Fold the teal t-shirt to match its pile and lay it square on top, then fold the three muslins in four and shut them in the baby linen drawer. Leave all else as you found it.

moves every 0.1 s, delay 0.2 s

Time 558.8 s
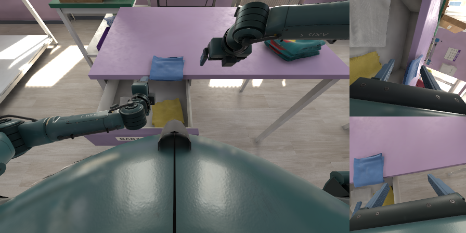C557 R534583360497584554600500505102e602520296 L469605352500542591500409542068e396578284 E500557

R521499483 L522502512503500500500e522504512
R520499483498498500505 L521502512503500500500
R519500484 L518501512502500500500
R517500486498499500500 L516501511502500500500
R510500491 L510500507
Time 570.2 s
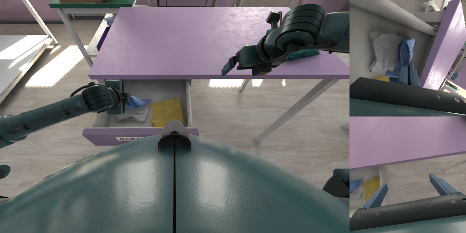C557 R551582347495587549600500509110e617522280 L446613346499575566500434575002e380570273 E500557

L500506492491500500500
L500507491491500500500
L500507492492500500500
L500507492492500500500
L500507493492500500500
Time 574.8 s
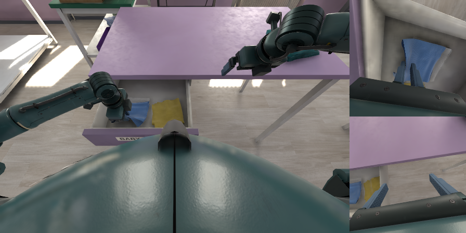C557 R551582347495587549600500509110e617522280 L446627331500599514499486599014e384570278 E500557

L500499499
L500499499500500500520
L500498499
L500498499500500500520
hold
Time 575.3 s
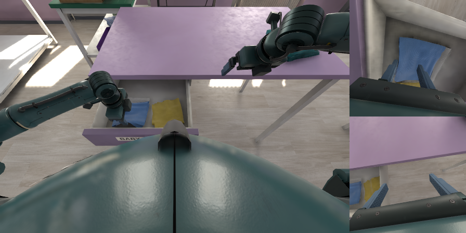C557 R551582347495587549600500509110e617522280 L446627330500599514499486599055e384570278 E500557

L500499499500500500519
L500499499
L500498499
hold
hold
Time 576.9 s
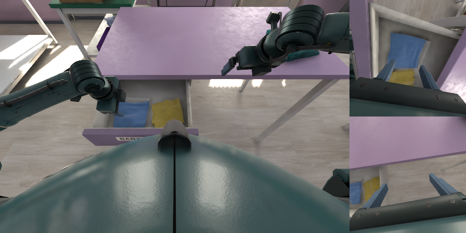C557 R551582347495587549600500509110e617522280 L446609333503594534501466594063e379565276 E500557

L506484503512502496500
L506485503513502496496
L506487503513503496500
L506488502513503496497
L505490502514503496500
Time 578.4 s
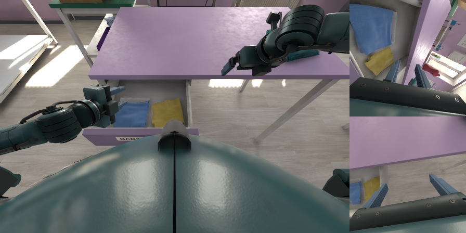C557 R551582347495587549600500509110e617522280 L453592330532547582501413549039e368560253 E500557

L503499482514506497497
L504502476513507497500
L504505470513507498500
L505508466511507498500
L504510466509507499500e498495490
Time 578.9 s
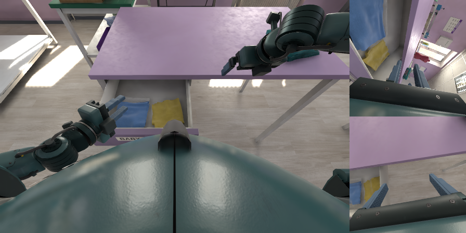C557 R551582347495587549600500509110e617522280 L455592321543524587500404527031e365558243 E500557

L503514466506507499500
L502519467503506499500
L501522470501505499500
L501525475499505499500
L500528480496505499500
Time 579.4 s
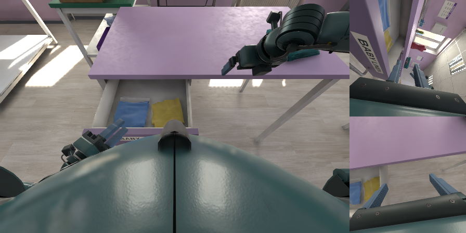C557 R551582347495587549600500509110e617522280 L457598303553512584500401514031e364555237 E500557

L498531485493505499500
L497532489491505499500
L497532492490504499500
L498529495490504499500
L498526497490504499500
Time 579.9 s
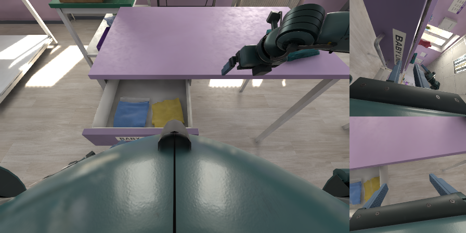C557 R551582347495587549600500509110e617522280 L456613293561517578499403522031e365557235 E500557

L499523499490504499500
L500521499490504499500
L500518499490504499500
L499515500491504499500
L499509500
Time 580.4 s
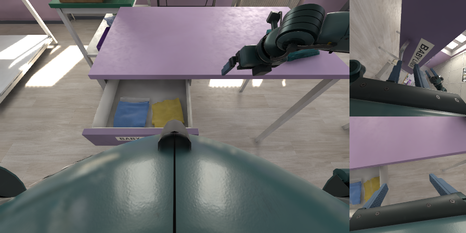C557 R551582347495587549600500509110e617522280 L456626291567529569499408539031e366560236 E500557

L500503500
L501500500499500500500
hold
hold
L502501503501498501500
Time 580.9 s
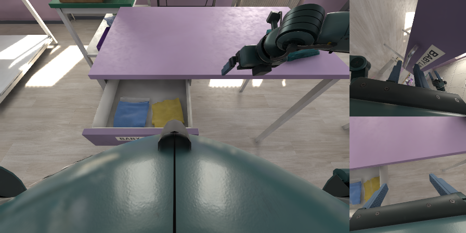C557 R551582347495587549600500509110e617522280 L456631291569534564500412547031e366560237 E500557

L506503506501497501500
L509505508500496502500
L509506509500495503500
L510506510500494503500
L509505510500494503500
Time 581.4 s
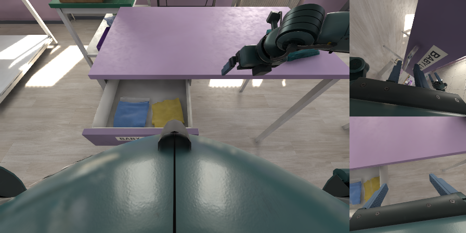C557 R551582347495587549600500509110e617522280 L457631293567534566500411547031e367564237 E500557

L508504508500495503500
L506503506500496502500
L503502503500497501500
L501501502
hold
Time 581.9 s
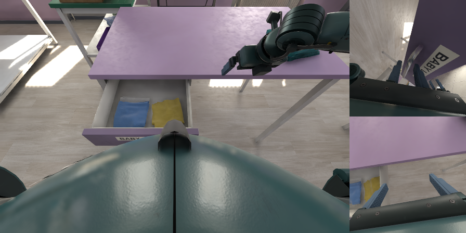C557 R551582347495587549600500509110e617522280 L462634298558538572500412547031e371572236 E500557

L500500500
L500500500500500500468
hold
hold
hold
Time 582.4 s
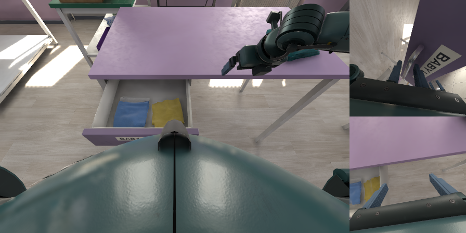C557 R551582347495587549600500509110e617522280 L463634298557538573499412547026e372573236 E500557

L500499500
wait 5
L500498500
hold
hold
L500498501
L500498503
L500498506
L500498510
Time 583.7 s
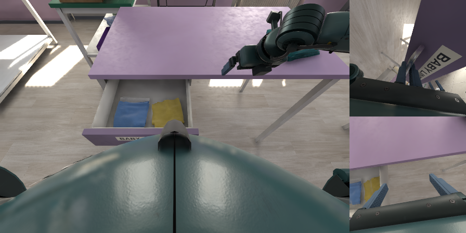C557 R551582347495587549600500509110e617522280 L463635298557538573498412547009e372573235 E500557

L500498516
L500498520
L500498523
L500498524
L500498526
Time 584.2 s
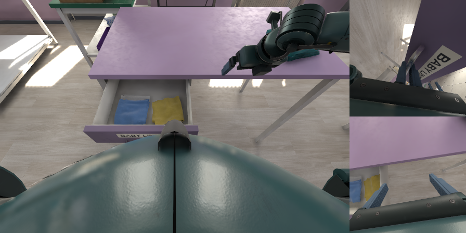C557 R551582347495587549600500509110e617522280 L463635301557538573498412548009e372573237 E500557

L500498528
L500498529
L500498530
L499498529
L499498529
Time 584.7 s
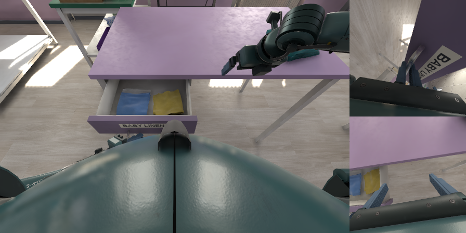C557 R551582347495587549600500509110e617522280 L463635313557539572498412548009e374576242 E500557

L499498529
L499498529
L499498529
L499498529
L499498529
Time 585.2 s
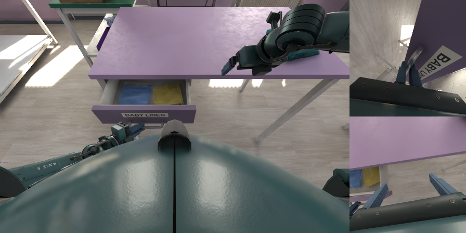C557 R551582347495587549600500509110e617522280 L463635326557538572498412548009e376578248 E500557

L499498529
L499498529
L499498529
L499498530
L499498529
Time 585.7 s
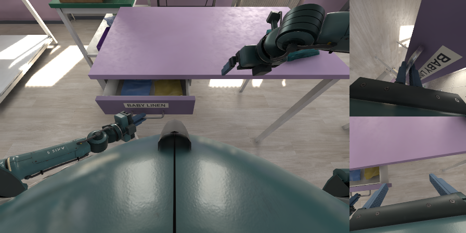C557 R551582347495587549600500509110e617522280 L463635338558538572499412548009e379580255 E500557

L499498529
L499498529
L499498528
L499498526
L499498522
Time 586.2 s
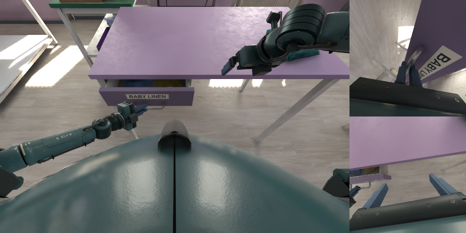C557 R551582347495587549600500509110e617522280 L463635351558538572499412548009e383580263 E500557

L498498519
L498498516
L498498514
L499498511
hold
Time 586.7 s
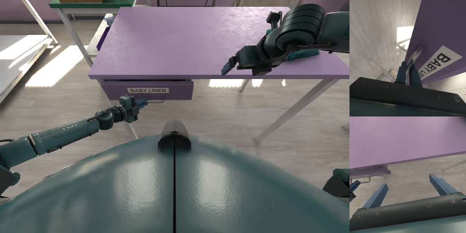C557 R551582347495587549600500509110e617522280 L463635359558538572499412548009e386581268 E500557

hold
hold
L498498506
L498498508
L498498509
L498498510
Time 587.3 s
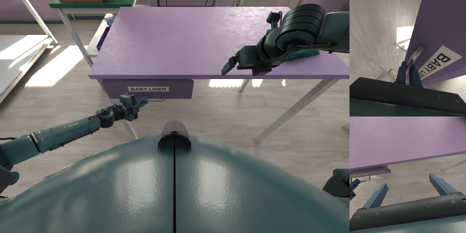C557 R551582347495587549600500509110e617522280 L463635361558538572499412548009e387581269 E500557

L498498510
L498498510
L498498510
L498498510
L498498510
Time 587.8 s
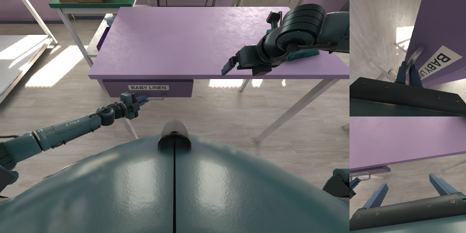C557 R551582347495587549600500509110e617522280 L463635363558538572499412548009e388581270 E500557

L498498510
L498498510
L498498510
L498498510
L498498510
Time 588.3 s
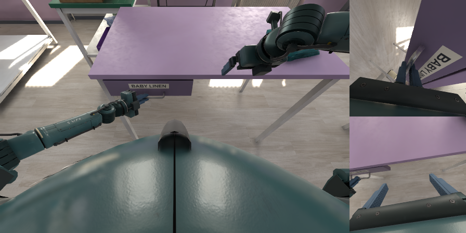C557 R551582347495587549600500509110e617522280 L463635366558538572499412548009e389581272 E500557

L498498510
L498498511
L498498513
L500501501500500500500
hold
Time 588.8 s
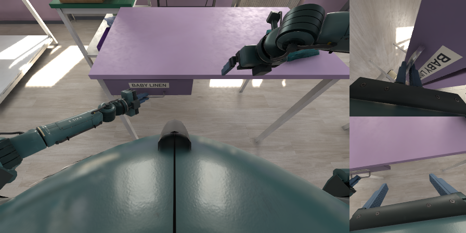C557 R551582347495587549600500509110e617522280 L463635367558538572499412548009e390582273 E500557

hold
hold
hold
hold
L500500500
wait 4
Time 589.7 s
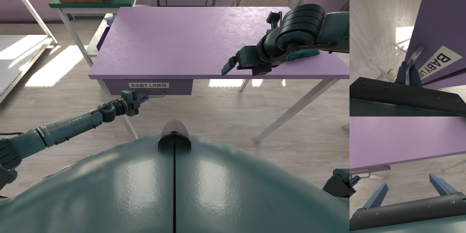C557 R551582347495587549600500509110e617522280 L463635367558538572498412548009e389582272 E500557

hold
hold
hold
hold
L500500500500500500520
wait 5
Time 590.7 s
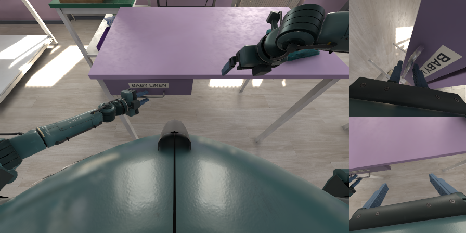C557 R551582347495587549600500509110e617522280 L463635367558538572498412548029e389582272 E500557

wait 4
L500501500
hold
hold
hold
R500504497 L495497494500499501503
R501508494 L491494489500498502505
R502511493 L488492486500498502500
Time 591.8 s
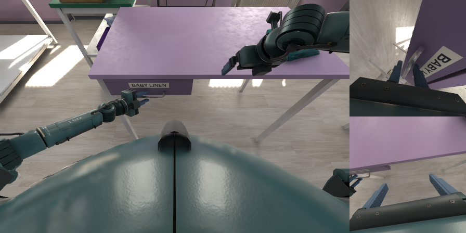C557 R551582347495587549600500509110e617522280 L463635367558538572498412548029e390582272 E500557

R502512492 L489492485500498502510
R502513492499500500500 L488492482500497503500
R503513491 L488491481500495503513
R503514491 L489492479499495503500
R502515490 L489493478499495503515
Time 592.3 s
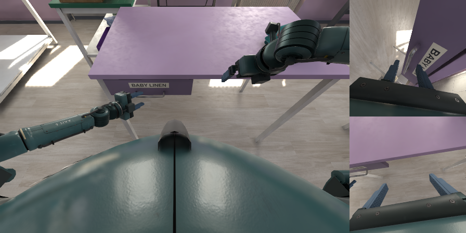C557 R552587343495587549600501509110e618524278 L457631360553540574500412548044e382575269 E500557

R502514491 L488492477499494503500
R502514491 L488492476498494503514
R503515490499500499500 L489492477498494504500
R503515490 L489492478499494504511
R503515491 L488492478498495503500
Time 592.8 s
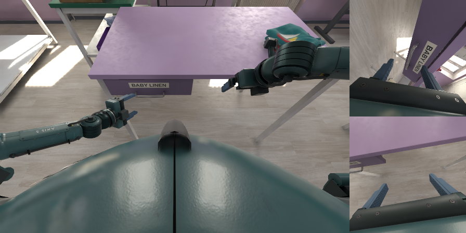C557 R553594338495587548600501509110e620528276 L451627348543545578500413550077e374567264 E500557

R503514491 L488492478497496502509
R503514491e501504497 L488492479497496502500
R502514491499500500500e503501497 L488493480497496502507
R502512492 L488493481497496502500
R502512492 L489493482497497502506
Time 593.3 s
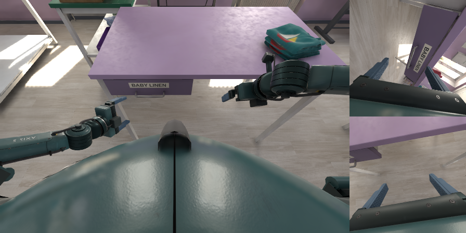C557 R555602333496588548600500509110e621531275 L445622336533550580500415553097e369560258 E500557

R502512492 L490494483497497502500
R502510493 L491494486498497502500
R501506496 L495496491
L498499497
hold
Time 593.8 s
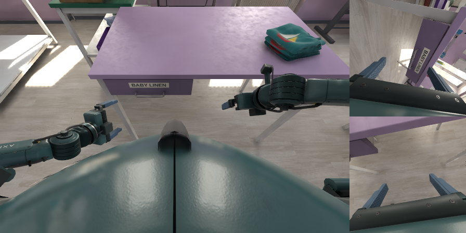C557 R556608329496588547600500509110e622533273 L439619327526555579500418557109e365554252 E500557

hold
hold
hold
hold
hold
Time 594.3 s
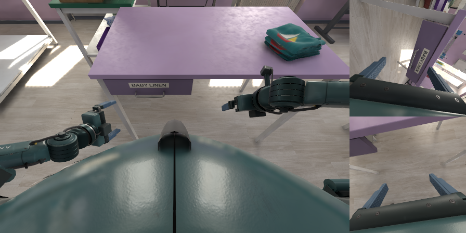C557 R556609329496588547600500509110e622533273 L439619326526555579500418557109e365553251 E500557

hold
hold
hold
hold
hold
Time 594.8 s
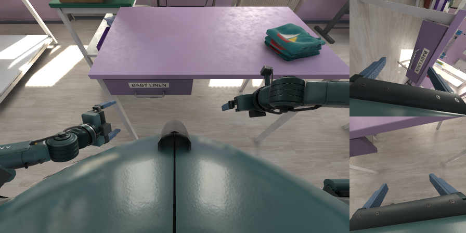C557 R556608329496588547600500509110e622533273 L439619326526555579500418557109e365553251 E500557

done
